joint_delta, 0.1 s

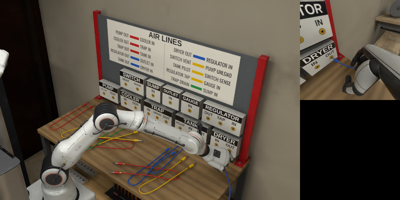R joints 44 37 84 29 22 0, 697 -472 97, 46 27 -84, 41 -91 -6, 23, tips 24 36 155, 24 97 156, 9 62 105, -14 57 94, -30 55 84. Torso joints 438. Base. Camera -509 -989 1251, 66 53 -53, 62 -78 0

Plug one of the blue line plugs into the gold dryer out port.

R481576437596473405499t500499499i500500500m500500500r500500500l500500500 B500500500
